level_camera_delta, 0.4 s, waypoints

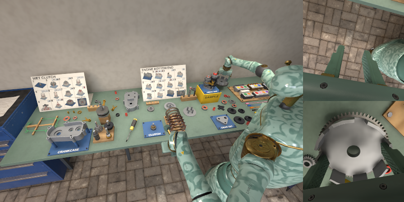R 701 769 1175, 1 100 0, 87 0 -48, 95. L 94 693 383, -6 94 34, 99 1 16, 33. Base. Camera 865, 0 67 75, 100 1 0

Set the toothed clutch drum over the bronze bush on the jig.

R499380498500500501515 L500500500500500500500 B500500500
